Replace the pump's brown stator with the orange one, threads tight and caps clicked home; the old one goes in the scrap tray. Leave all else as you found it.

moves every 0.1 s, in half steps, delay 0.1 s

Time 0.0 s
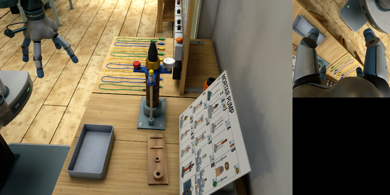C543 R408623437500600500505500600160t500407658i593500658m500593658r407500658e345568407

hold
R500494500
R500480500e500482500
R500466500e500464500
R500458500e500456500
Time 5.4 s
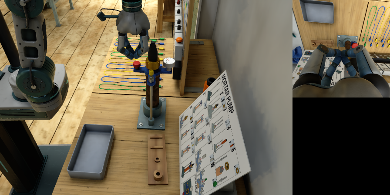C543 R488614427500600500573500568019t500480656i517500655m500518655r483500655e418560415

R527498486500510500500
R529500486500504500500t500499500
R519500491
R506500496
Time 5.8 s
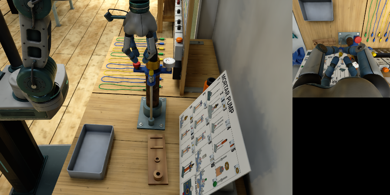C543 R493613424500600500577500564027t500477658i523500657m500523658r477500657e423561416

hold
hold
R516504497
R532508496
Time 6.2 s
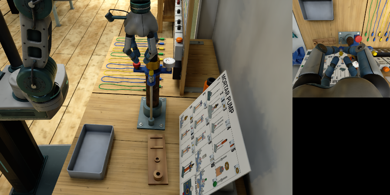C543 R494614424500600500577500564027t500477658i523500657m500523658r477500657e424561416

R540518497
R536528496
R520544497
R508558499500498500500
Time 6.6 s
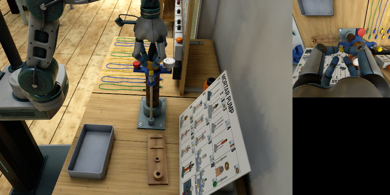C543 R501620423500600500577500564027t500477658i523500657m500523658r477500657e430563417

R500550500
R498534500
R498516500
hold
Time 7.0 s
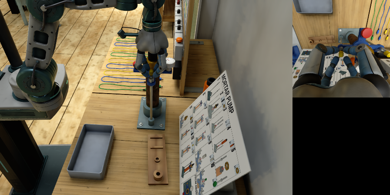C543 R501628423499600500576500565027t500477658i523500657m500523658r477500657e430563416

hold
Rt500505500i496500500m500495500r504500500
hold
Rt500506500i495500500m500494500r505500500
Rt500506500i495500500m500494500r505500500
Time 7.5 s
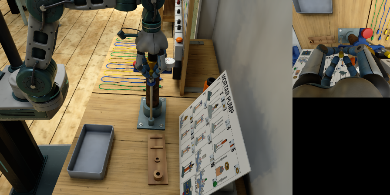C543 R501628423500600500576500565020t500480658i520500657m500520658r480500657e430563416

Rt500506500i495500500m500494500r505500500
Rt500503500i495500500m500497500r505500500
Rt500502499i499500500r501500500
Rt500512493i485500491m500482490r515500491
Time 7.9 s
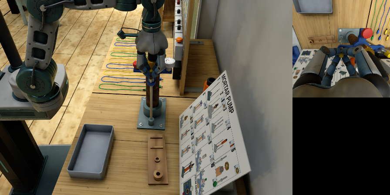C543 R501628423500600500576500565012t500485659i516500658m500516659r484500658e430563416

Rt500521487i471500481m500468479r529500481
Rt500527481i463500471m500460468r537500471
Rt500526482m500461469r536500472
Rt500526483i464500472
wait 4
R502498502
hold
hold
R502488502
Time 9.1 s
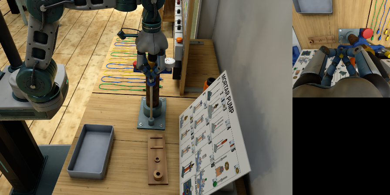C543 R501628423500600500576500565008t500487657i514500657m500514658r486500656e430563416

R502478500
R500468500
R494466496
R477478480
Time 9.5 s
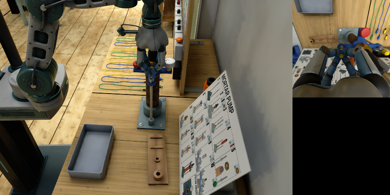C543 R502624423500600500576500565008t500487657i514500657m500514658r486500656e430563416

R458496463
R441522448
R436544442
R442568446
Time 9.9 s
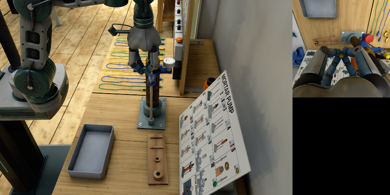C543 R492624415500600500576500565008t500487657i514500657m500514658r486500656e418560411

R453586457
R468602470
R479608481
R489612489
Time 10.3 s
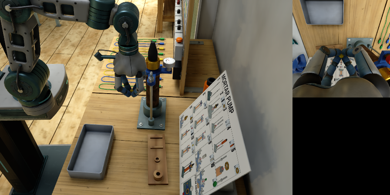C543 R484641407500600500576500565008t500487657i514500657m500514658r486500656e414560408

R493612491
R496612496
R498612496
R498614498t500525484m500461469
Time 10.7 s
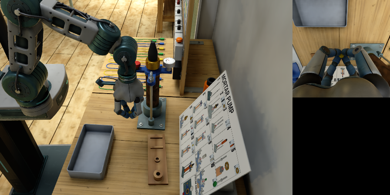C543 R482668405499600500576501565008t500487657i514500657m500514658r486500656e424564406

R498612498
R500596498e554536496
R500576500e542536495
R500552500
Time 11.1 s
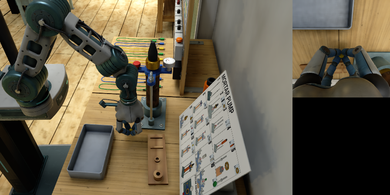C543 R481690404499600500576501565008t500487657i514500657m500514658r486500656e436572405

R502532500t500519489i472500481m500469478r528500481
R502514500t500507497i490500495m500488494r510500495
Rt500499500i501500500m500501500r499500500
Rt500497500i503500500m500503500r497500500
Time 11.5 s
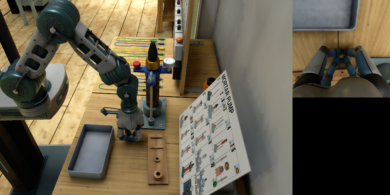C543 R481696404500600500576500565010t500486657i515500657m500515658r485500657e438574405

Rt500496499i505500499m500505500r495500499
Rt500492500i508500500m500510500r492500500
Rt500492500i506500500m500510500
Rt500496501m500510501r496500501
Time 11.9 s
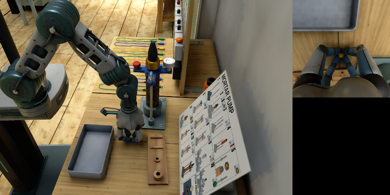C543 R481696404500600500576500565019t500480657i520500657m500518657r480500656e438574405

Rt500499500
Rm500502500
Rt500503498i495500498m500493498r506500498
Rt500507497i490500496m500487495r511500495
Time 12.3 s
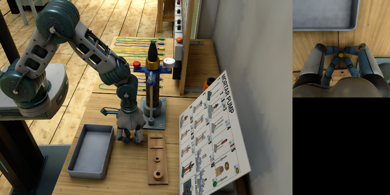C543 R481696404500600500576500565029t500477657i522500656m500525657r478500657e438574405

Rt500509496i486500494m500484493r514500493
Rt500497502i504500502m500503502r495500502
Ri508500504r491500504
Rt500493503i509500504m500510505r490500504
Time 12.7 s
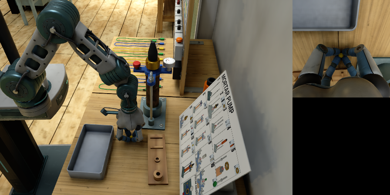C543 R481696404500600500576500565018t500480656i518500655m500518655r482500655e438574405

Rt500498501i504500502m500504502r496500502
Rt500498501
Rt500499500i501500500
R500494500t500500499
R500478500
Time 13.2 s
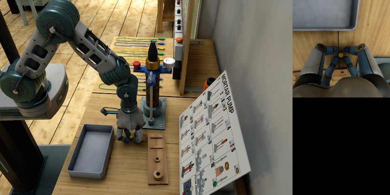C543 R481696404500600500576500565028t500476657i524500658m500523658r476500658e438573405

R500460500t500496500i504500500m500505500r495500500
R498446500r496500500
R496440502t500491501i508500500m500509500r492500500
R494440502500500500500i507500500
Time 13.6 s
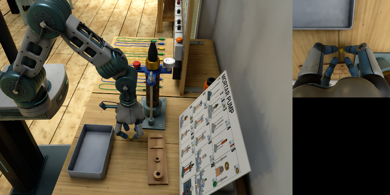C543 R481685405500600500576500565039t500471658i528500658m500529658r471500658e431568406

R492442501t500491500i510500500m500510500r490500500
R490442501
R490442501t500492500i509500500m500509500r490500500
R492442501t500493500i507500500m500507500
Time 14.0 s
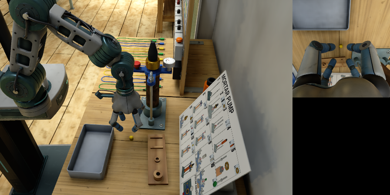C543 R479674405500600500576500565056t500462658i537500658m500538658r463500658e424564406

R492440503t500491500i510500500m500509500r491500500
R492440503t500493500i508500500m500508500r492500500
R494440504t500492500i509500500m500509500r491500500
R496442502t500493500i508500500m500508500r492500500
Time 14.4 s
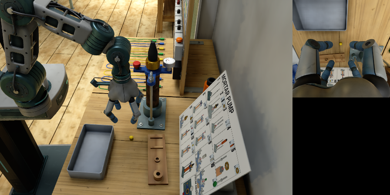C543 R477659406500600500576500565078t500451658i549500658m500549658r451500658e413560406

R496442502t500491500i509500500m500509500r491500500
R498442504t500492500i508500500m500508500r492500500
R502440506t500491500i509500500m500509500r491500500
R504440506t500492500i508500500m500509500r491500500
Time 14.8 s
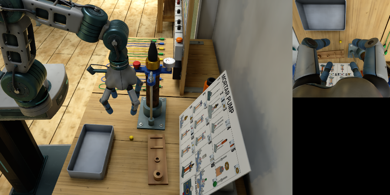C543 R477648406500600500576500565096t500442658i557500658m500557658r443500658e409559407

R506442506t500491500i510500500m500510500r490500500
R508442507t500492499i509500499m500509499r491500499
R511442509t500490499i511500499m500510499r490500499
R513442509t500493500i508500500
